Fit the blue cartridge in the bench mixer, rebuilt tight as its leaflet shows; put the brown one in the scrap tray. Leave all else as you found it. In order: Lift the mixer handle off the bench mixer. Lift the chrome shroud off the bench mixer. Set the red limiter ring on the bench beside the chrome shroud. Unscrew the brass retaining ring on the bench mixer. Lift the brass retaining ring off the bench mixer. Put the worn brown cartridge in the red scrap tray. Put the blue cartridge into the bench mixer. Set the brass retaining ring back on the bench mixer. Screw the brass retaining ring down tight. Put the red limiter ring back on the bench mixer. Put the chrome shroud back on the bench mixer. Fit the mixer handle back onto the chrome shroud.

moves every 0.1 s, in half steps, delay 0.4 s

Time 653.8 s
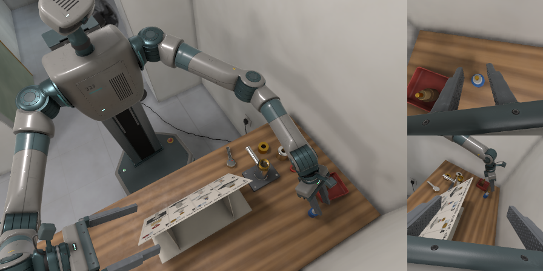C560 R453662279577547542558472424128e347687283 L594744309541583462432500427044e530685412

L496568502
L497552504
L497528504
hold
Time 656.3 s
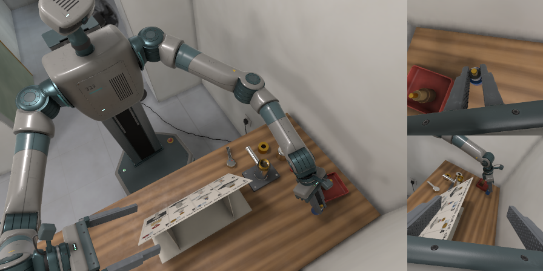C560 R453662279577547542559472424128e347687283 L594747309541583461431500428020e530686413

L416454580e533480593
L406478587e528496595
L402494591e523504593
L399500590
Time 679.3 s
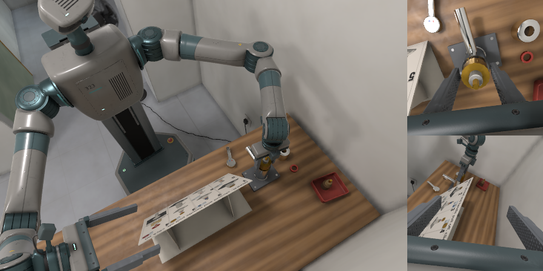C560 R453662279577547542558472424128e347687283 L545739353500600500592500539059e540674439

L496498502500368500500
L498498501500368500500
L498498501500368500500
L498498501500368500500
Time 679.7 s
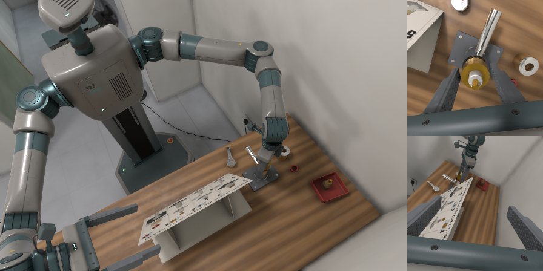C560 R453662279577547542558472424128e347687283 L545739353500600500544500590059e540673439

L498498501500368500500
L498498501500370500500
L499498503499370498500
L497498504499368498500
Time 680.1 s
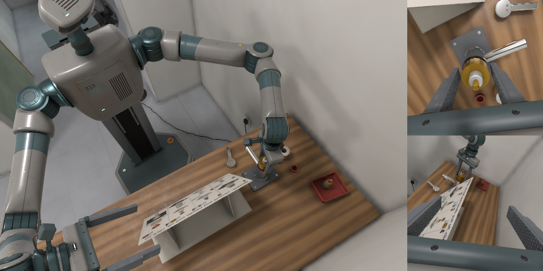C560 R453662279577547542558472424128e347687283 L545739353500600500468500595059e540674438

L497498504499368498500e499500498
L498498501498368501500
L498498501498368501500
L498498501500368500500
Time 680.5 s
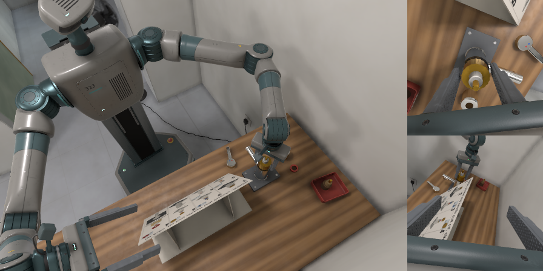C560 R453662279577547542558472424128e347687283 L545739353500600500411500546059e540675438

L498498501500368500500
L498496501500370500500
L498498501500370500500
L499498503500368500500
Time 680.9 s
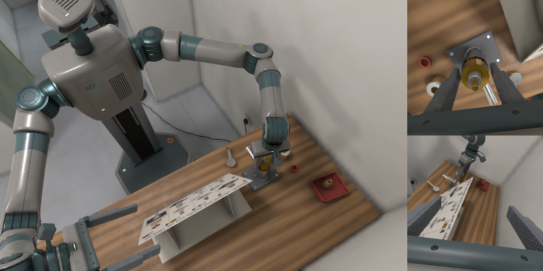C560 R453662279577547542558472424128e347687283 L545739353500600500405500470059e540675439

L499498503499368498500
L498498501499368498500
L496498502500368500500
L496498502500368500500e498500492
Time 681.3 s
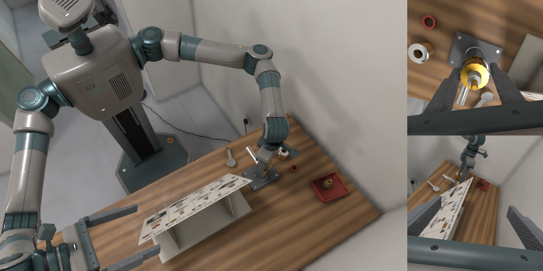C560 R453662279577547542558472424128e347687283 L545739353500600500453500412059e540677438

L498498501500368500500
L498496501500370500500
L499498503500392500500
L499498503500434500500
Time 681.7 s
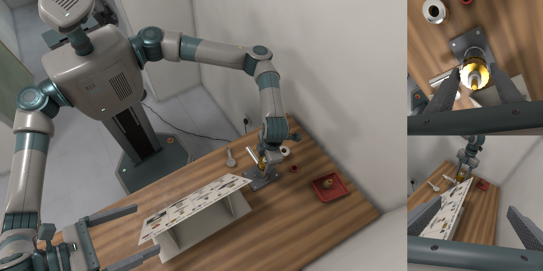C560 R453662279577547542558472424128e347687283 L545739353500600500529500404059e540678439

hold
hold
hold
L496498502500500500460
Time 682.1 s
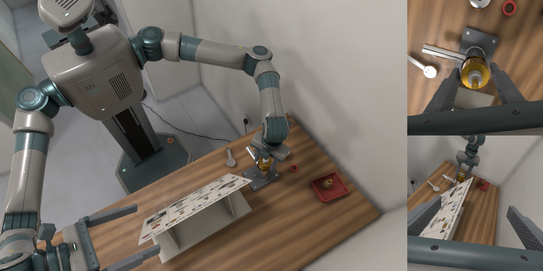C560 R453662279577547542558472424128e347687283 L545739353500600500585500447059e540678438

L498498501500500500460
L498498501500500500490
L498498501500500500490
L498498501500508500490
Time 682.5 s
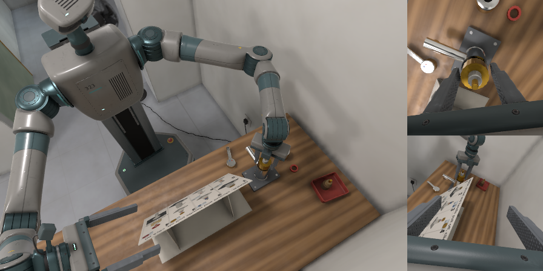C560 R453662279577547542558472424128e347687283 L545739353500600500588500452053e540679438

L498498501500546500500
L498498501500592500500
L498498501500624500500
L498498501500638500500
L498498501500640500500
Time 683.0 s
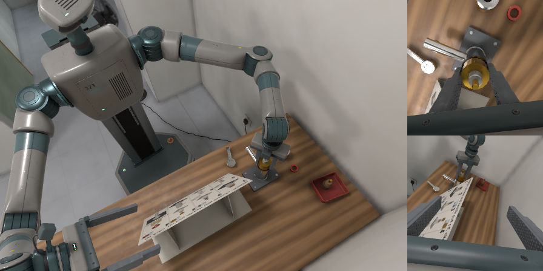C560 R453662279577547542558472424128e347687283 L545739353500600500587500450047e540679438

L498498501500642500500
L498498501500642500500
L498498501500642500500
L498498501500642500500
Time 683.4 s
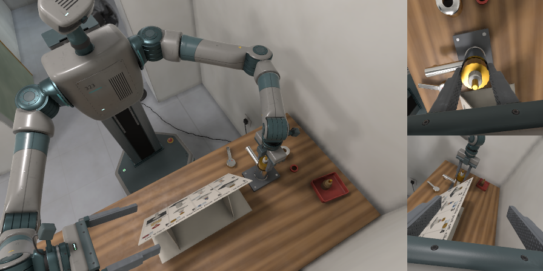C560 R453662279577547542558472424128e347687283 L545739353500600500534500406047e540678438

L498498501500642500500e499492494
L498498501500642500500
L498498501500642500500
L498498501500642500500
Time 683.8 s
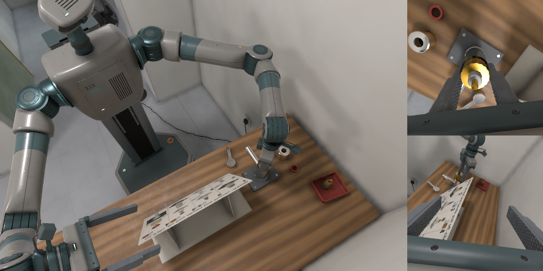C560 R453662279577547542558472424128e347687283 L545739353500600500453500412047e540677439

L497498499500642500500
L497498499500642500500
L497498499500642500500
L497498499500642500500
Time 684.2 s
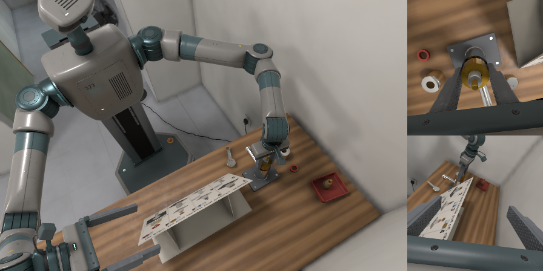C560 R453662279577547542558472424128e347687283 L545739353500600500403500476047e540676439

L498498501500642500500
L498498501500642500500e500488496
L498498501500642500500
L498498501500642500500
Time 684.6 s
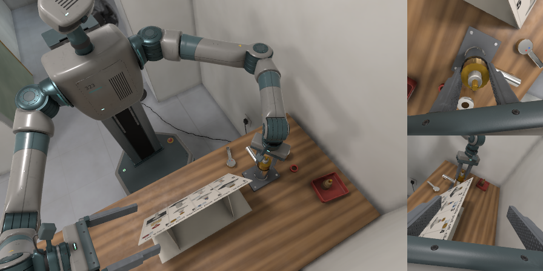C560 R453662279577547542558472424128e347687283 L545739353500600500417500556047e540675439

L497498499500642500500
L497498499500642500500
L497498499500642500500
L498498501500642500500
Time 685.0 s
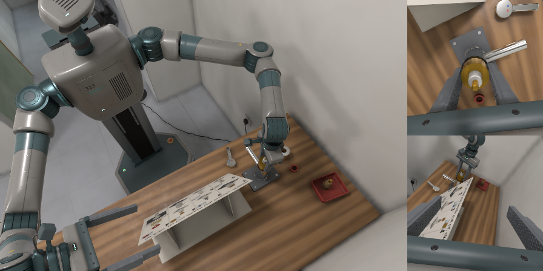C560 R453662279577547542558472424128e347687283 L545739353500600500486500599047e540674439

L498498501500634500500
L498498501500596500500
hold
L498498501500518500500
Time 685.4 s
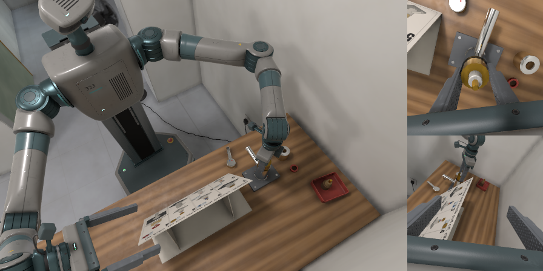C560 R453662279577547542558472424128e347687283 L545739353500600500564500576047e540673439

L498498501500504500500
hold
hold
L498498501500500500511
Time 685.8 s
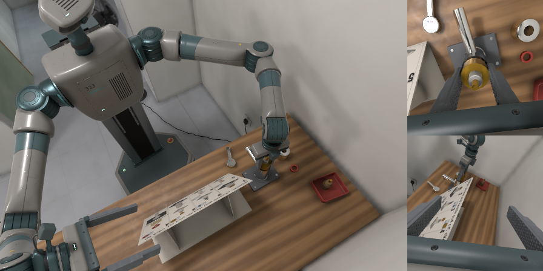C560 R453662279577547542558472424128e347687283 L545739353500600500594500534047e540673439

hold
hold
hold
L496498502500474500500
L496498502500430500500
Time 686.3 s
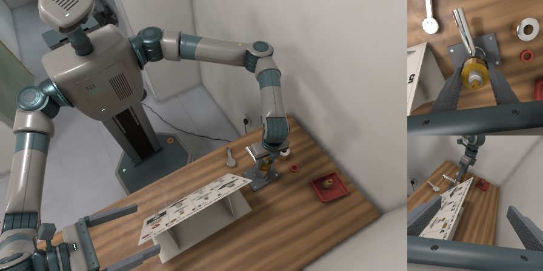C560 R453662279577547542558472424128e347687283 L545739353500600500594500533050e540673439

L498498501500390500500
L498498501500370500500
L499496503500364500500e498502492
L499496503500362500500
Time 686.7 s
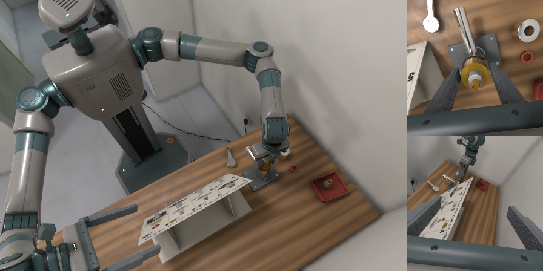C560 R453662279577547542558472424128e347687283 L545739353500600500592500540058e540673439

L499496503499360498500
L498498501499360498500
L498498501500360500500
L498498501500360500500
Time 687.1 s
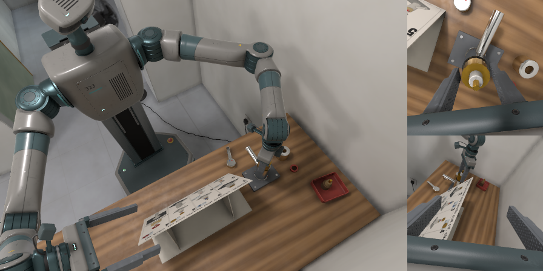C560 R453662279577547542558472424128e347687283 L545739353500600500540500592058e540674438

L498498501500360500500e498502496
L496500502500362500500
L496498502500362500500
L498498501500362500500
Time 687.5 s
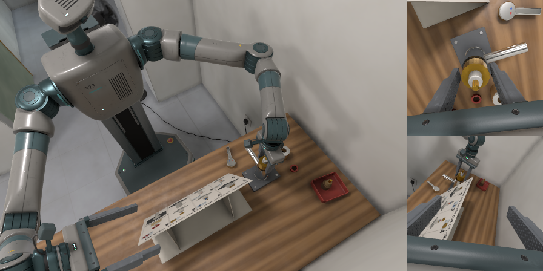C560 R453662279577547542558472424128e347687283 L545739353500600500460500592058e540675438

L498498501499360498500
L499498503499360498500
L499498503499360498500
L499496503500360500500
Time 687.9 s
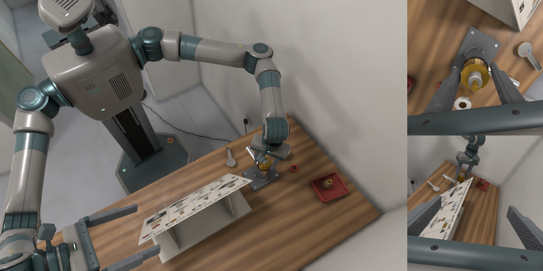C560 R453662279577547542558472424128e347687283 L545739353500600500406500533058e540675438

L498498501500360500500e498500492
L498498501500362500500
L498498501499362498500
L498498501499362498500
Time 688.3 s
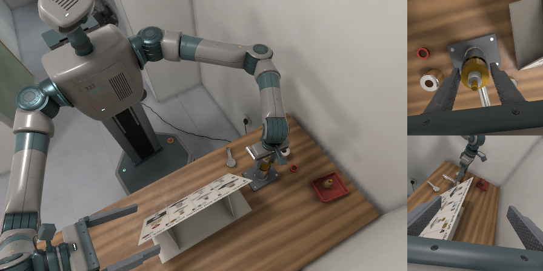C560 R453662279577547542558472424128e347687283 L545739353500600500412500453058e540676438

L498498501500360500500
L498498501500360500500
L498498501500360500500
L497498504500360500500
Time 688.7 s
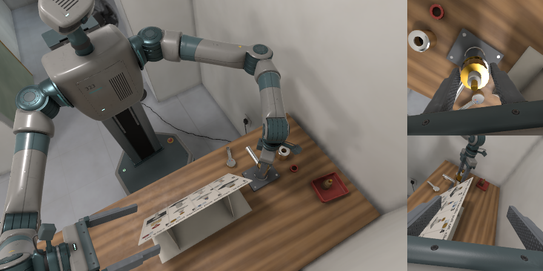C560 R453662279577547542558472424128e347687283 L545739353500600500474500403058e540677438

L497498504500386500500
L499496503500430500500
L498498501500470500500
L498498501
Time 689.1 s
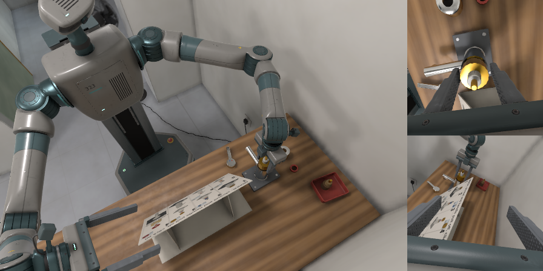C560 R453662279577547542558472424128e347687283 L545739353500600500554500416058e540678438

hold
hold
L498498501500500500460
L498498501500500500460
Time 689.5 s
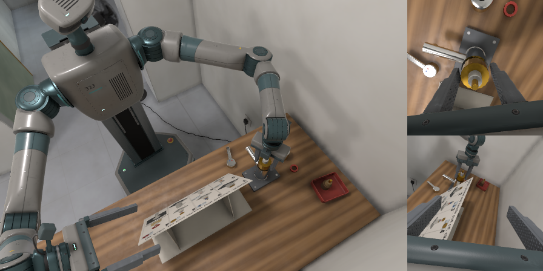C560 R453662279577547542558472424128e347687283 L545739353500600500583500444058e539679438

L498498501500500500460
L498498501500500500490
L498498501500522500490
L498498501500562500490
L498498501500600500500
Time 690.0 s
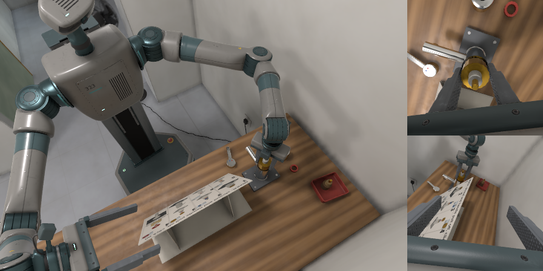C560 R453662279577547542558472424128e347687283 L545739353500600500583500445048e539679438

L498498501500618500500
L498498501500624500500e499492494
L498498501500626500500
L498498501500626500500
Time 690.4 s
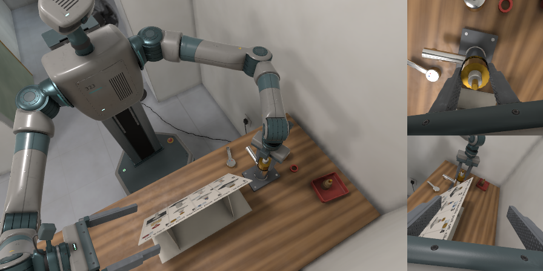C560 R453662279577547542558472424128e347687283 L545739353500600500571500429048e539679438

L498498501500626500500
L500498500500626500500
L500498500500626500500
L500498500500626500500
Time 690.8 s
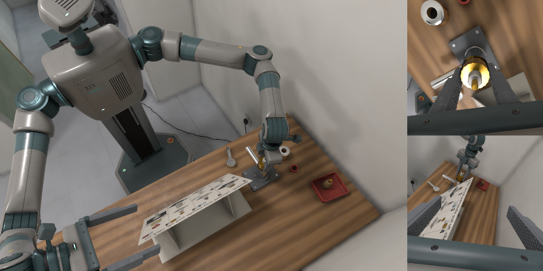C560 R453662279577547542558472424128e347687283 L545739353500600500505500400048e540678438

L500498500500626500500
L499498498500626500500
L497498499500626500500e499492494
L497498499500612500500
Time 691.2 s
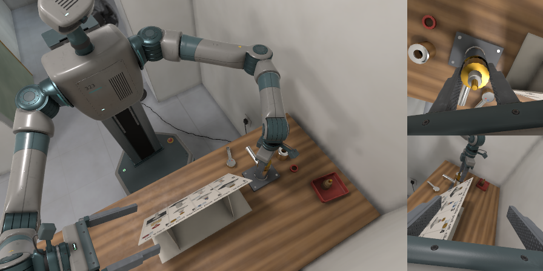C560 R453662279577547542558472424128e347687283 L545739353500600500436500423048e540677438

L497498499500590500500
L497498499500566500500
L497498499500548500500
L497498499500532500500
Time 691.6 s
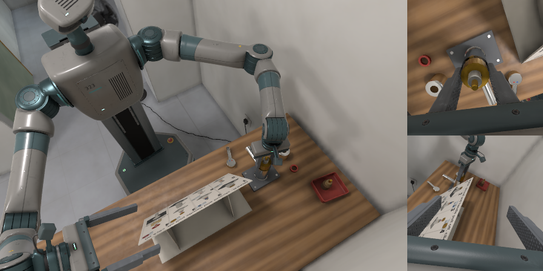C560 R453662279577547542558472424128e347687283 L545740353500600500401500486048e540676438

L497498499500520500500
hold
hold
hold
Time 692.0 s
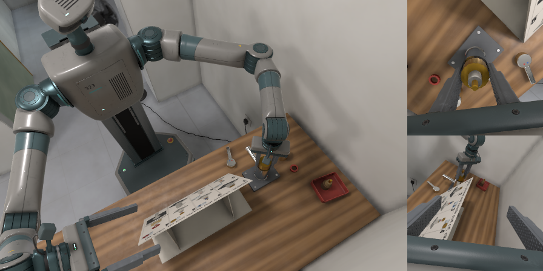C560 R453662279577547542558472424128e347687283 L545740353500600500403500523048e540675439

L499498503500514500500
L499498503500524500500
L499498503500524500500
hold
hold
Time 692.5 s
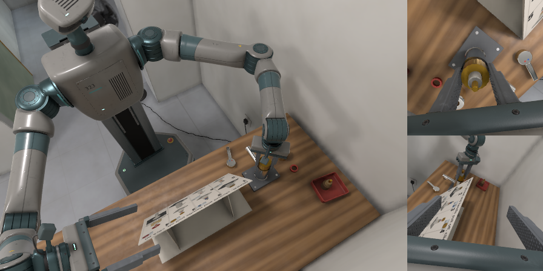C560 R453662279577547542558472424128e347687283 L545740353500600500404500528048e540675438

hold
hold
hold
hold
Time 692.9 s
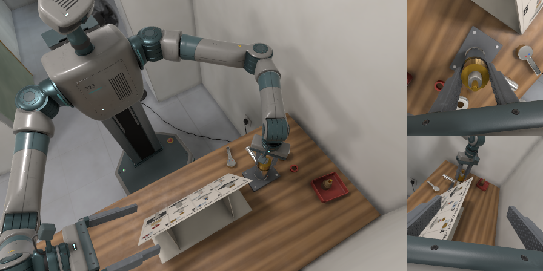C560 R453662279577547542558472424128e347687283 L545740353500600500407500537048e540675438

hold
hold
L499498503500520500500
L499498503500538500500
L499498503500538500500
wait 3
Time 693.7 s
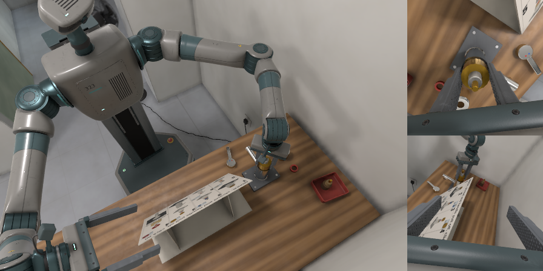C560 R453662279577547542558472424128e347687283 L545740353500600500408500539047e540675438

hold
L499498503500508500523
hold
hold
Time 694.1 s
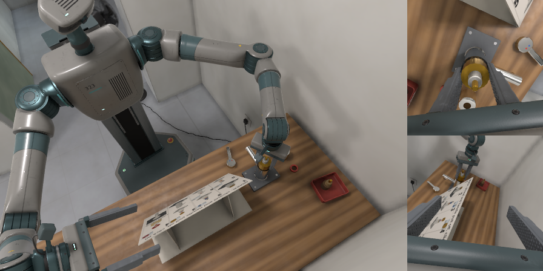C560 R453662279577547542558472424128e347687283 L545740353500600500414500551048e540675439

L498498501
hold
hold
hold
L498474501498498501500
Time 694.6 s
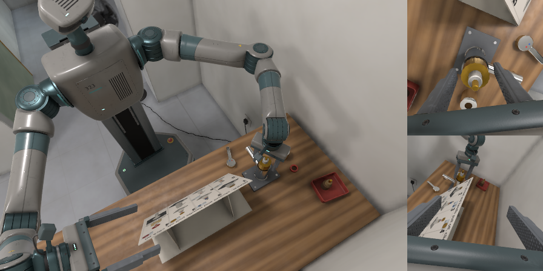C560 R453662279577547542558472424128e347687283 L545740353500600500415500553071e540675439

L498446501496494500500
L497410499492482502500
L500388500488468503487
L519378502486454507500
L546386509483444506500
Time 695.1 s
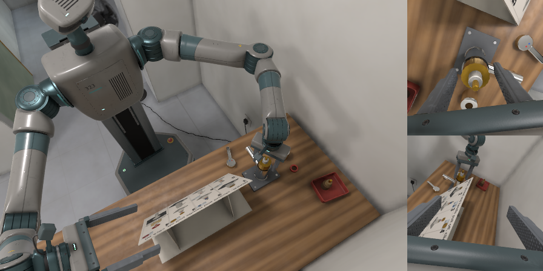C560 R453662279577547542558472424128e347687283 L545739353500600500416500554071e540675438

L583420516481442507500
L611456522479446503500e506484539
L628492527481446502500
L632512525479446499500
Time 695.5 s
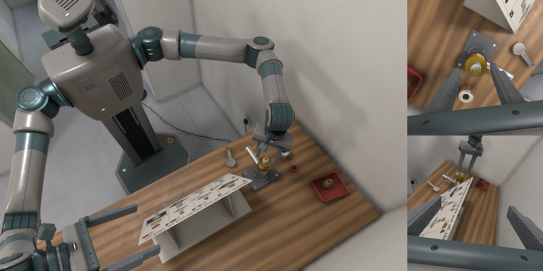C560 R453662279577547542558472424128e347687283 L546722353499600494408501540058e541669441

L619544521479442497500
L599574517478440495500
L570604511479440492500
L543622506480444492500
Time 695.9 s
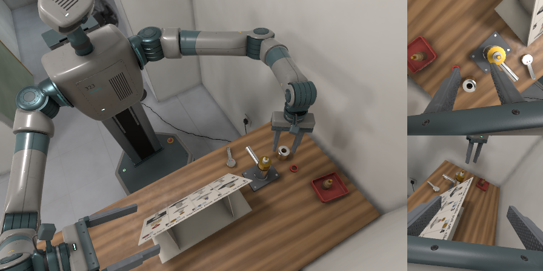C560 R453662279577547542558472424128e347687283 L562712356499598482400501508058e542665449

L518632500482448491500
L506636499482450491500
L502632499482454491500
L503622501485456492500
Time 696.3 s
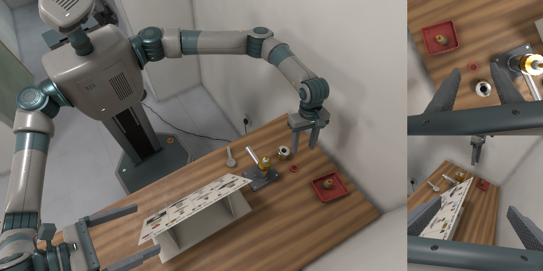C560 R453662279577547542558472424128e347687283 L581723359509596472404501473058e542671456

L503598501488464493500
L500572500490474494500e495532494
L497540499494486496500
hold
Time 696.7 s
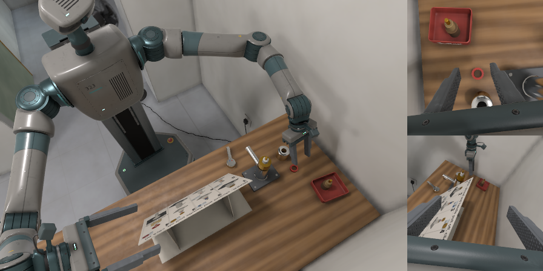C560 R454662279577547542558472424128e347687283 L584746359523592468417501445058e541681462

L498502501
hold
hold
hold
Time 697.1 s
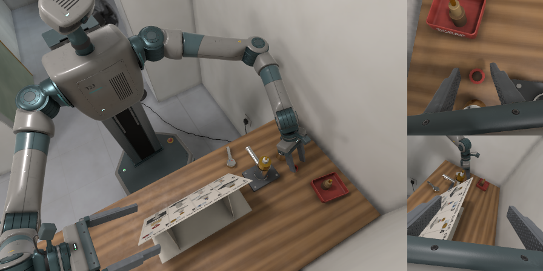C560 R454662279577547542559472424128e347687283 L585761359532589467427500431058e540688463

L496518502500498500500
L496538502
L496550502
L498544501
